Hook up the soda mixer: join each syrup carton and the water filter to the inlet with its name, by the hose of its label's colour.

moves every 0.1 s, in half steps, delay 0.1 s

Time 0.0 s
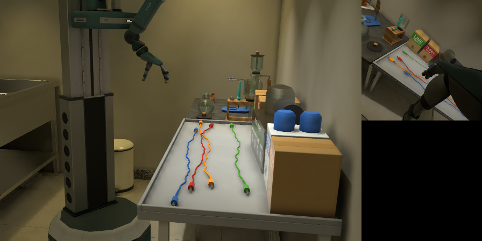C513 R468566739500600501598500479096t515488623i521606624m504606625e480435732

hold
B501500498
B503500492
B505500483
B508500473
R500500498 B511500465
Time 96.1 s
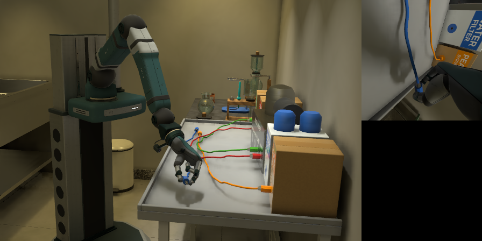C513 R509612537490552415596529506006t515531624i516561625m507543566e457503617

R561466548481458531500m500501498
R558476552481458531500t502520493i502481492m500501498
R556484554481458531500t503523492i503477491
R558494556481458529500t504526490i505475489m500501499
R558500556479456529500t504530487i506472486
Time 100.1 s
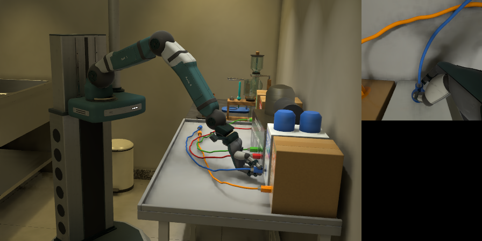C513 R570619574572517432507595531006t517532624i516560625m507545563e482516633

R523492496
R517492497
R512494498
R508496499
R504498499
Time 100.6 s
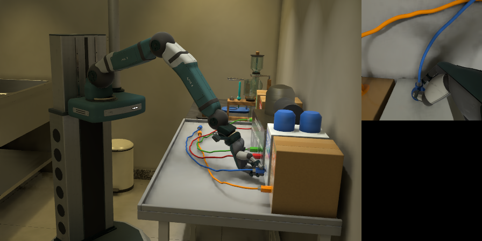C513 R572619574572517433506595530005t518533623i516561625m507545563e483518633

R502498498
R502498500
hold
hold
hold
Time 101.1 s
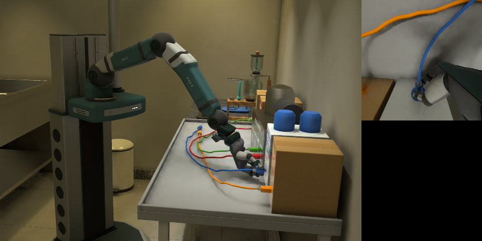C513 R572619574572516433506595530005t517533623i516561625m507545563e483517633

Rt501516495i503483494
Rt501500500i500499500
Rt500498500i500502500
Rt500496500i499504500
Ri499504500
Ri500502500
Rt499498500i500501500m500499502
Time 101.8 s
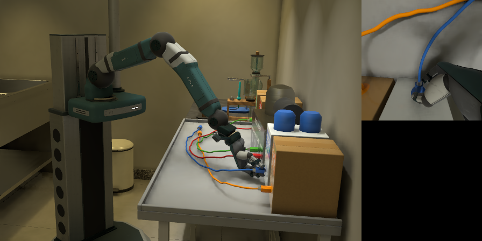C513 R573619574572516433507595530012t518528624i516566626m507545563e483517633

Rt498498500m500499505
R492500501i499501500m500500506
R475500502499500504500t498499501m500500506
R467498505501500504500i499501500m500500506
R465498506501500504500m500499504
R473500504m499499503
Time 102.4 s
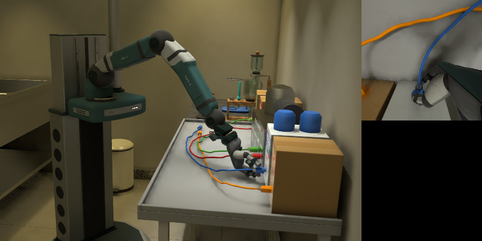C513 R568619575572517433505595530015t515526624i515567625m507544571e481515633

R488500502500500502500m499500502
R498500500
hold
hold
Rt500506500i500495500
hold
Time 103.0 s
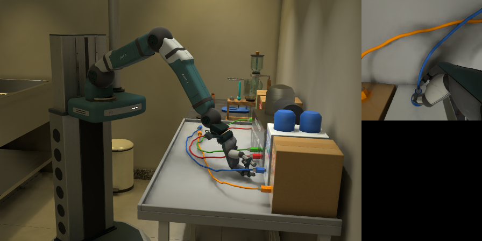C513 R565619575572518433504595530015t515526625i515568626m506544574e480513633

Rt500506500i500494500
Rt500505500i501494500
Rt500505500i501494500
Rt500505500i501494500
Rt500505500i500499500
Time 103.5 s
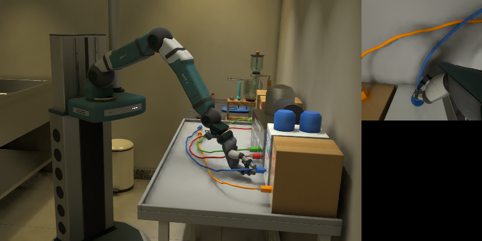C513 R565619575572518433504595530002t515535625i516560626m506544574e480513633

Rt500505498i500494498
Rt501512495i502487495m500500497
Rt501518493i503480492
R519496497502500500500t502519493i504480492m501500497
R552488492504500501500t502519493m501500497
R554488492502500498500m500500497
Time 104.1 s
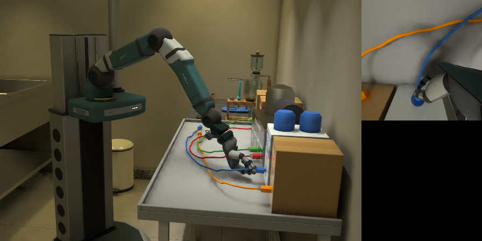C513 R566619575571520433503595531000t518537624i520558626m506544571e481514633

R527496494m500500497
R504504499m500500497
R500506502498498500500
R500504502t499518493m500500497
R500502500
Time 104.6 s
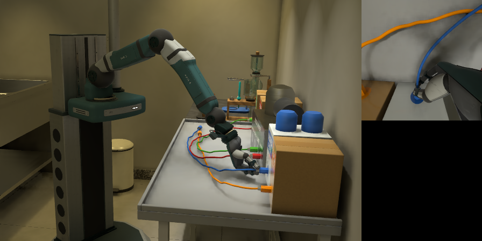C513 R569618575572519433504595531000t518537624i523557626m507544566e481515633

R500502500500500500500i496481492m500500497
hold
hold
Rt502510497i503490497
R501498506t502500500i503499500m500500501
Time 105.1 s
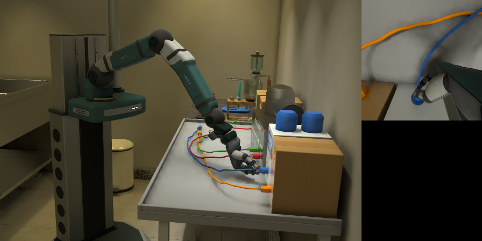C513 R568619574572519433504595531000t515537624i516558626m507544563e481515633

R487494520t502498500i503502500
R468486535502500498500t501496500i501504500
R457454544513512494500t500490500i501510500m500500503
R458426550524524488500t499489500i499511500m500500506
R461424569537534482500i498507500m500500506
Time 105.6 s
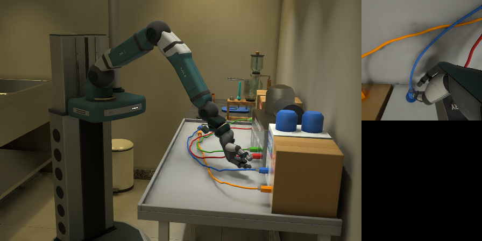C513 R561612582569521430509593537010t517530624i519565626m507544566e478507637

R463438589546542479500t499496500i497503500m500500506
R467458606548542477500m500500505
R469476615548540479500
R471486617550538482500
R471488619551538484500
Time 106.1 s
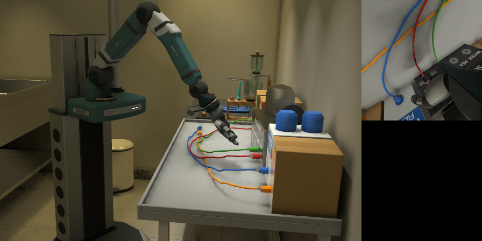C513 R551600607547541422542567561018t516523624i516570626m507544574e467488650

R471486619551538486500
R471486619551538486500i499500500
R471490619551538488500
R471492619552538490500
R471496617552538492500
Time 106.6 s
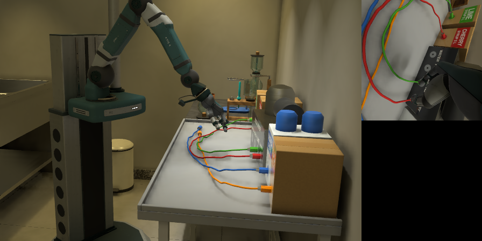C513 R541598641527573437574526562018t516523624i515570626m507544574e457478664

R471502619554538494500
R471508619553536496500
R471512617553536498500
R469514617553536500500
R469516615552534502500
